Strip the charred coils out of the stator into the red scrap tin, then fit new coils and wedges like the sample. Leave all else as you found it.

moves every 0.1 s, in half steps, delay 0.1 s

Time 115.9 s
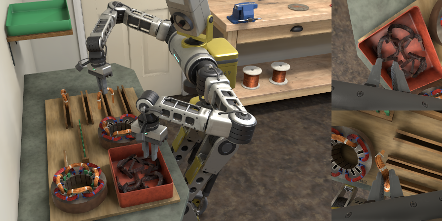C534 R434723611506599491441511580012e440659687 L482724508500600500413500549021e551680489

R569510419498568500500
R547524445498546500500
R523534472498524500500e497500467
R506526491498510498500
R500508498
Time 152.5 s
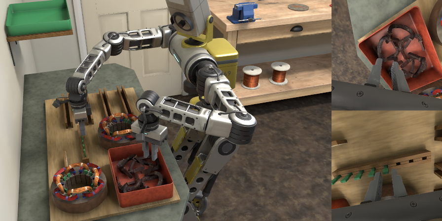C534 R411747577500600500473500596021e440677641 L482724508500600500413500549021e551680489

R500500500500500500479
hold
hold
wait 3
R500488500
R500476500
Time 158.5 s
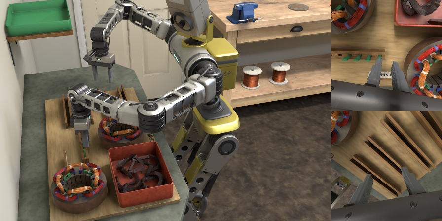C534 R425721645500600499405500532060e450663711 L417738546501600500521500402021e481683511

R489520543 L479538510500480502500
R496514518 L494526501
R499506504
L500500500500500500500
hold
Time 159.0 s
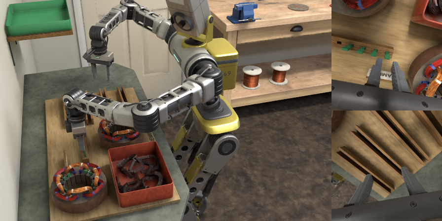C534 R424724649500600500405500532060e452665715 L415743547500600500526500403021e479686513

hold
L500514500
L500528500
L500526500
L500512500
hold
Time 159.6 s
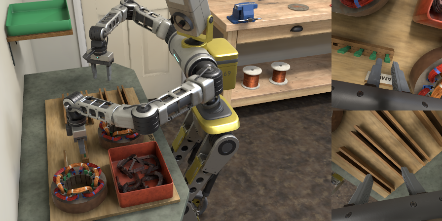C534 R424724649500600500405500532060e452665715 L415747547500600500526500403021e479688514

hold
L500500500500500500479
hold
hold
hold
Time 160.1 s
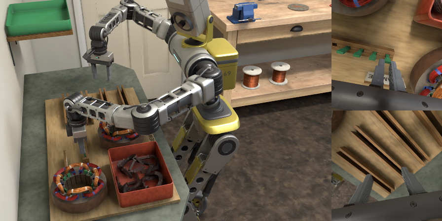C534 R424724649500600500405500532060e452665715 L415747547500600500526500403011e479688514

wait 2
L500488500
L500474500
L500468500
L500468500
L500466500
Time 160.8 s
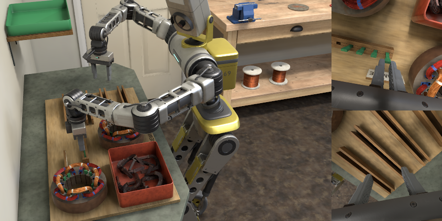C534 R424724649500600500405500532060e452665715 L415742547500600500526500403011e479686513

L500458500e500472498
L502436500
L505418503500504500500
L528418521500520500500
L557434539500538500500
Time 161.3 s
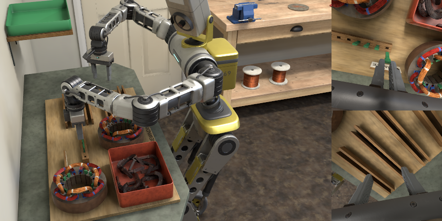C534 R424724649500600500405500532060e452665715 L417726547500600500523500403011e480677512

L580462553500552500500
L591486561500560498500
L596500564500564498500e516496485
L596504564500564498500
L596504564500564498500
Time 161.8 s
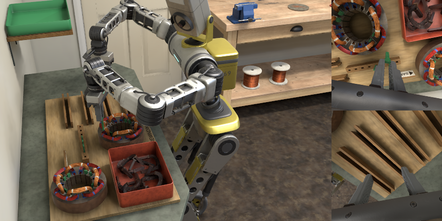C534 R424724649500600500405500532060e452665715 L439718562499600500472499404011e485675507

L592512564500562498500
L571536551500548498500
L548562533502532498500
L523564515502516498500
L507548506
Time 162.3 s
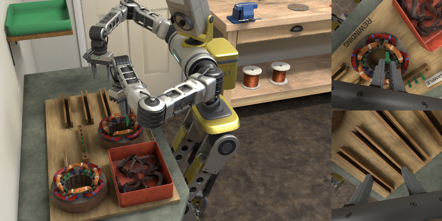C534 R424724649500600500405500532060e452665715 L458728575500600500435500424011e484681508

L500526502
hold
hold
hold
L500508500
L500518498498500502500
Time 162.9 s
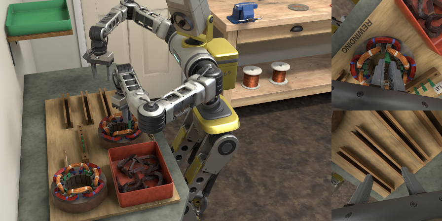C534 R424724649500600500405500532060e452665715 L458733575500600500434500425011e484683508

L500526498
L500528500500500500500
L500534502
L498538500
L500536500e502512498
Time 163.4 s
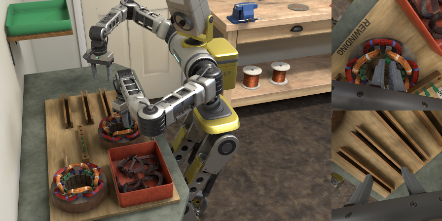C534 R424724649500600500405500532060e452665715 L458740575500600500434500425011e484688508

L500528500e500504502
L500516500e500506502
Le500502500
hold
hold
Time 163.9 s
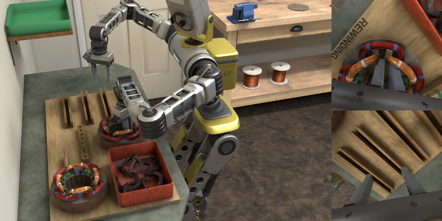C534 R424724649500600500405500532060e452665715 L458745575500600500434500425011e484688508

L500502500500500500510
L500502500500500500505
L500496500
L500474500
L496448499500498500500
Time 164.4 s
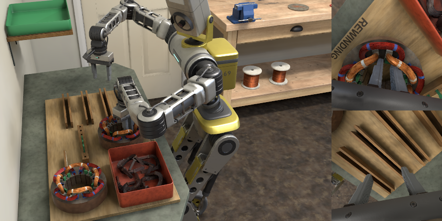C534 R424724649500600500405500532060e452665715 L458743575500600500434500425016e484687508

L481424492500488500500
L461416481500476500505
L430440466500456500500
L404474452500438500500
L389494447500428500500
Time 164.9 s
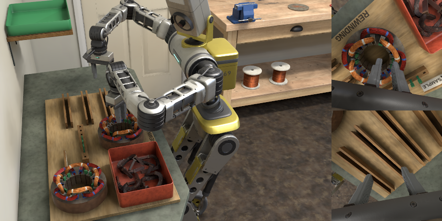C534 R424724649499600500405500532060e452665715 L444727568500600500461500408021e483680509

L385500444500428500500e481494520
L387506446500428500500e475494527
L393514448500430502500
L420542462500448502500
L452570477500470502500
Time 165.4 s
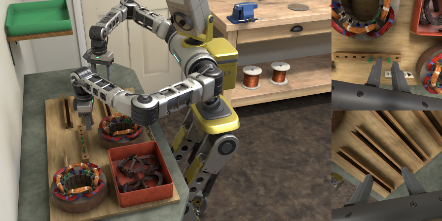C534 R424724649499600500405500532060e452665715 L418729556500600501518501402021e477681516

L480572489498488502500
L495556497
L500530500
L500512500
hold
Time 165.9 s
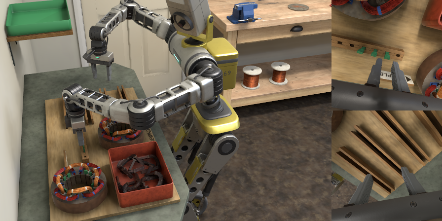C534 R424724649500600500405500532060e452665715 L414742554500600500526500403021e476687518

hold
L500514500
L500528502
L500524502
L500510500
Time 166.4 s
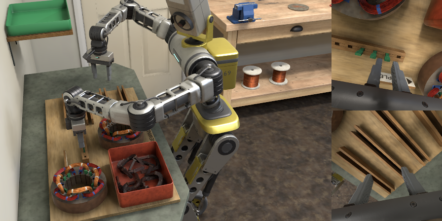C534 R424724649500600500405500532060e452665715 L414747554500600500526500403021e476689518

L500502500
L500500500500498500500
L500500500500498500479
hold
hold
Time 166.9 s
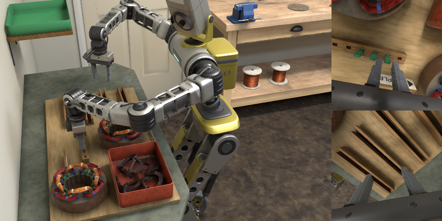C534 R424724649500600500405500532060e452665715 L414747554500600500527500404011e476689518

hold
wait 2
L500488500
L500474500
L500466500e501478496
L500466500
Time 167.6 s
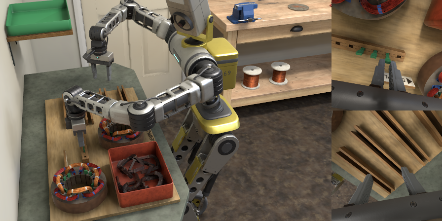C534 R424724649500600500405500532060e452665715 L414742554500600500527500404011e476686518

L500458500
L502446502500502500500
L511426507500504500500
L528414514500510500500
L561436532500522500500e517466479
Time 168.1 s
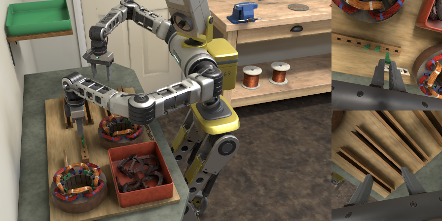C534 R424724649500600500405500532060e452665715 L418724556499600500521500402011e477679516

L590468549500532498500
L606490556500538498500
L610498559500540498500
L610502559500540498500
L608506559500540498500
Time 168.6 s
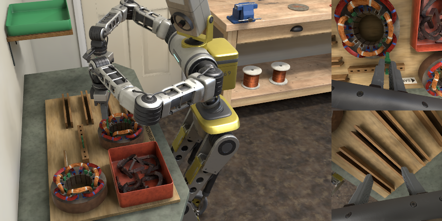C534 R424724649500600500405500532060e452665715 L446721571499600500486500401011e482677510

L597522552500536498500e500506500
L580540544500530498500
L549550527502518498500
L520548513
L505530503
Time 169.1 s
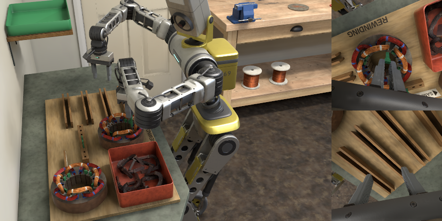C534 R424724649500600500405500532060e452665715 L460731579500600500468500405011e482682510

hold
hold
hold
L498508500
L498516500
L500520500
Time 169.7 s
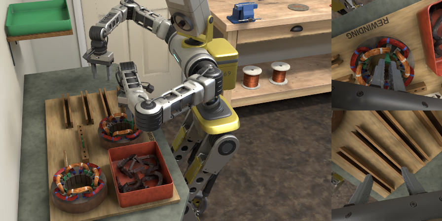C534 R424724649500600500405500532060e452665715 L460734579500600500468500405011e482683510

L500522500
L500530500
L500536500
L500532500
L500526500
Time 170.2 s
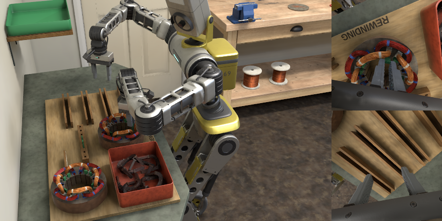C534 R424724649500600500405500532060e452665715 L460741579500600500468500405011e482688510

L500514500
hold
L500500500
hold
L500500500500500500510
L500500500500500500505
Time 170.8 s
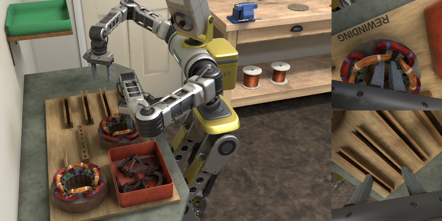C534 R424724649500600500405500532060e452665715 L460743579500600500468500405019e482689510

hold
hold
L500496500
L498476500
L490454498500498500505
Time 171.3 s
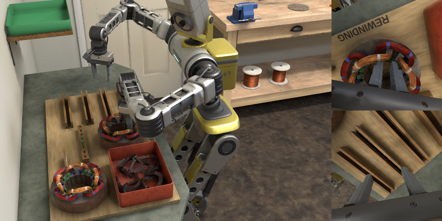C534 R424724649500600500405500532060e452665715 L460741579500600501468500405016e482688510

L460450485500486500500
L426460471500472500500
L400478461500462500500e492478507
L388492459500458500500
L385498456500456500500
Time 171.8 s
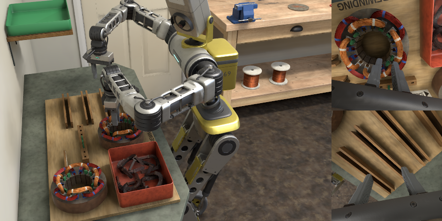C534 R424724649500600500405500532060e452665715 L440733572500600501494501400021e480682512

L389504457500458500500
L398518461498462502500
L411534466498466502500
L445546480500478502500
L477546491
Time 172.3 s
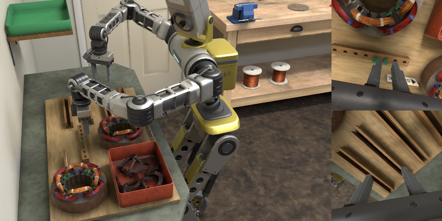C534 R424724649500600500405500532060e452665715 L416740562500600500526500404021e474685520

L494530499
hold
hold
L500502500
hold
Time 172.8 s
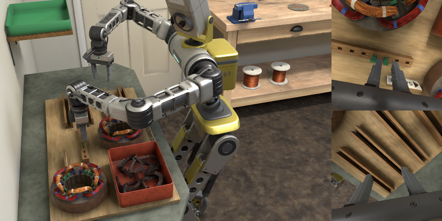C534 R424724649500600500405500532060e452665715 L415742562500600500526500403021e474687520

hold
L500516500
L500528502
L500524502e500502502
L500510500e500494500
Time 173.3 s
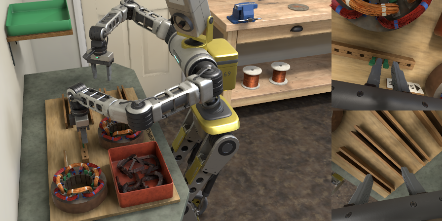C534 R424724649500600500405500532060e452665715 L415747562500600500526500403021e474688520

L500502500e500496500
Le500502500
hold
L500498500500498500479
hold
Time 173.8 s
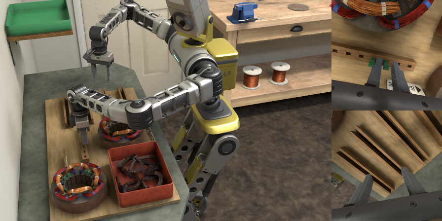C534 R424724649500600500405500532060e452665715 L415747562500600500526500404011e474688520

L500500500
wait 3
L500488500
L500474500
L500468500
L500468500
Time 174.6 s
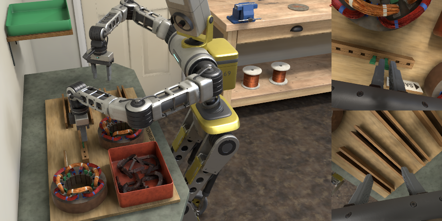C534 R424724649500600500405500532060e452665715 L415742562500600500527500404011e474686520

L500462500
L500452500
L502432500
L503412503498504500500
L520408523500516500500
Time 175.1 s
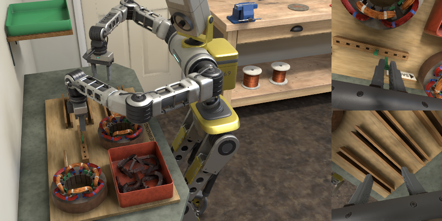C534 R424724649500600500405500532060e452665715 L415726562500600500526500403011e474679520

L541420546500532500500e502458502
L563452567500546498500
L574486580500554498500
L576514582500558498500
L569530575500554498500
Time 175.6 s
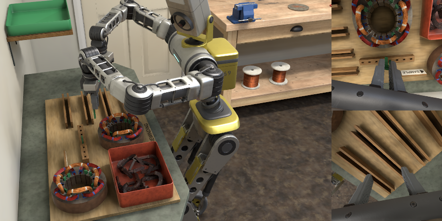C534 R424724649500600500405500532060e452665715 L432716580500600500484500401011e473675522

L546550551500534498500
L521566523500514500500
L505564505502504500500e501526496
L500550500
L498526500500500500500
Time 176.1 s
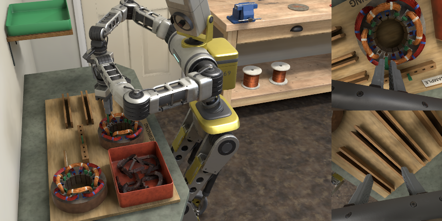C534 R424724648499600500405500532060e452665715 L438731587500600500468500405011e472681523

L500510500
hold
hold
L500508500
L500516500
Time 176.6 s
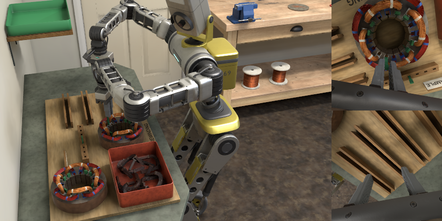C534 R424724649500600500405500532060e452665715 L438733587500600500468500405011e472682523

L500524500
L500528500
L500534500
L500538500
L500536500
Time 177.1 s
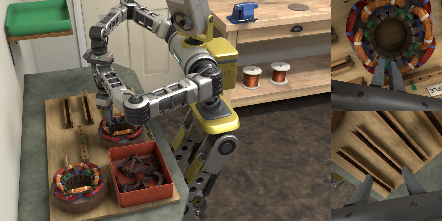C534 R424724649500600500405500532060e452665715 L438741587500600500468500405011e472687523

L502530500
L502516500
L500506500
hold
hold
L500500500500500498510
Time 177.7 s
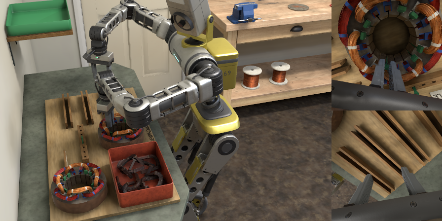C534 R424724649500600500405500532060e452665715 L438745587500600500468500405011e472689523

L500500500500500498505
L500500500500500500500
L500500500
L500488500
L500464500
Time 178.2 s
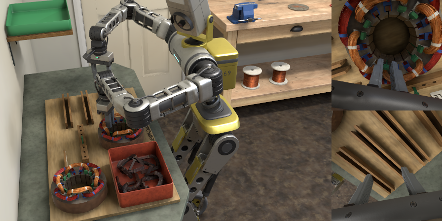C534 R424724649500600500405500532060e452665715 L438743587500600500468500405016e472689523

L493434496500496500500
L484410488500488500500
Re500502500 L459418471500472500505e500452498
L429450449500452500500
L408486435500438500500
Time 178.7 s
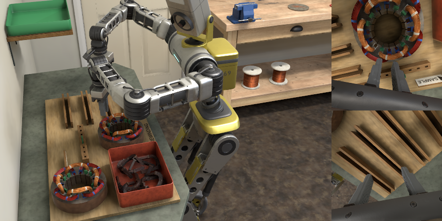C534 R424724649499600500405500532060e452665715 L429726581500600500488500401021e472679523

L405514432500434500500
L424538446500448500500
L457562470498470502500
L484572490498488502500
L496564499
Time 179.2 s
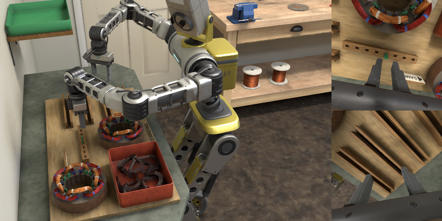C534 R424724649499600500405500532060e452665715 L413737569501600500527500404021e471684526

L500542500
L500520500
Le500492498
hold
hold
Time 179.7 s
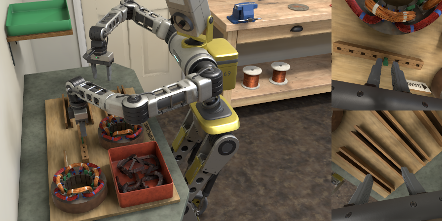C534 R424724649500600500405500532060e452665715 L413743569500600500526500404021e471686526

hold
L500514500
L500528502
L500524502
L500510500
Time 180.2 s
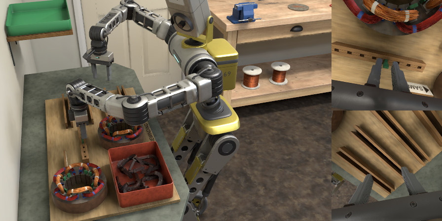C534 R424724649500600500405500532060e452665715 L413746570500600500526500404021e471688526

L500504500
hold
hold
L500500500500500500479
hold
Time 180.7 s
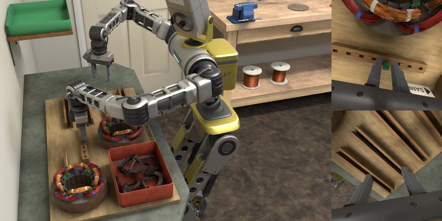C534 R424724649500600500405500532060e452665715 L413747570500600500526500404019e471688526

hold
hold
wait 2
L500486500
L500474500
L500468500
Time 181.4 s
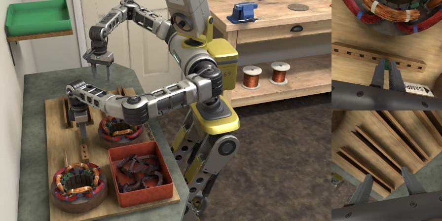C534 R424724649500600500405500532060e452665715 L413743570500600500526500404011e471687526

L500470500
L500466500
L502458500
L503440503500502500500
L507424506500508500500
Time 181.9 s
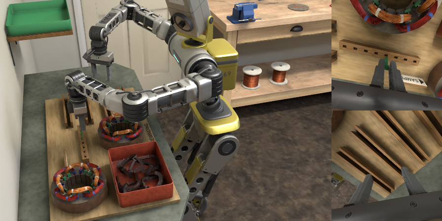C534 R424724649500600500405500532060e452665715 L414731570500600500525500403011e471682526

L530430523500530500500
L551450540500554500500
L563474549500566500500e503482495
L566492554500570498500
L568500554500572498500
